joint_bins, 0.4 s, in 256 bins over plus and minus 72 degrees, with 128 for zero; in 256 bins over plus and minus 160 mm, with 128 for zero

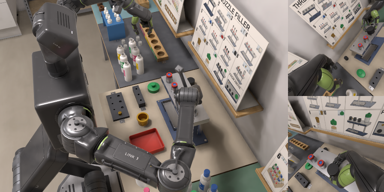R joints 82 45 -81 111 -97 51 -112, 458 -23 216, -31 58 -75, 95 25 -20, 33, tips 15 22 124, 24 70 125, 6 70 125, -10 43 56, -22 42 51. L joints 92 82 -64 125 92 -80 24, 393 303 316, 0 0 -100, -94 34 0, 21, tips 15 -22 124, 15 -72 126, 7 -43 74, -10 -41 66, -21 -39 59. Torso joints 384. Base. Camera 126 -814 1151, 15 66 -74, 96 -27 -5

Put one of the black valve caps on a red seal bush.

125 131 129 130 128 123 126 48 128 128 128 128 128 128 128 128 128 128 128 128 128 128 128 128 128 128 128 128 128 128 55 128 128 128 128 128 128 128 128 128 128 128 128 128 128 128 128 128 128 128
